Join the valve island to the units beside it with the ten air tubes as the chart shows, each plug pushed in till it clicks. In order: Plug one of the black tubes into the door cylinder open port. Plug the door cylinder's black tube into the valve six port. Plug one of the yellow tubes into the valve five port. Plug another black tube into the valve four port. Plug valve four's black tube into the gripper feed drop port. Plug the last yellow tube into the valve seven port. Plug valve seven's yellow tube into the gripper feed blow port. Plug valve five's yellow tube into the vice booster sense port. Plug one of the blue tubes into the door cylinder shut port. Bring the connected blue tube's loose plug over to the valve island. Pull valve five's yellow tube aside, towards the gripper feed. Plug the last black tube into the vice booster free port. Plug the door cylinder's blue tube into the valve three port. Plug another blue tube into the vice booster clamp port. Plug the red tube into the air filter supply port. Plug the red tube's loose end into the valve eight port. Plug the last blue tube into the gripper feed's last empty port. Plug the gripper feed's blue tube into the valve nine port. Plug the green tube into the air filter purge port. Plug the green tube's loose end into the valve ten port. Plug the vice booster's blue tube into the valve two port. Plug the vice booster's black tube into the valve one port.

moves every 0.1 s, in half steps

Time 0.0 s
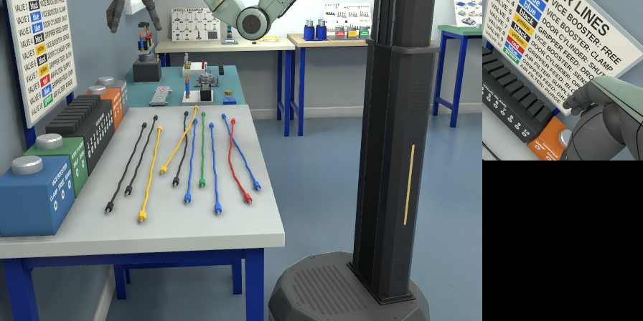C520 R418541663500600500403500477115t519487648i527625649m505626650r484626645e510539662

hold
Rm500498500
Ri497500500m500477498r500488501
Ri495500500m501448482r500451492
Ri493500499m502435455r502430465
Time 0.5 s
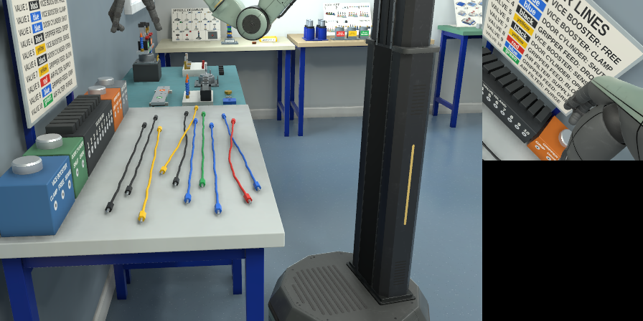C520 R418541663500600500403500477099t519487648i524624649m506587641r483593643e510539662

Rm502452449r503439437
Rm502479463r504471444
Rm501495485
Rm501498492r500500491
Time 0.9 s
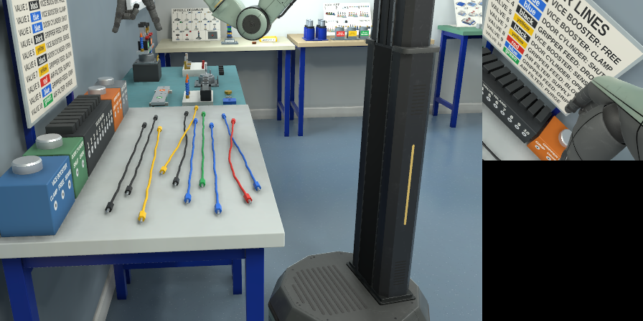C520 R418541663500600500403500477081t520487647i520621650m508553595r487549581e510539662

Rm500500494
R500506500m500500496
R500518500e500518500
R500528500e498530500
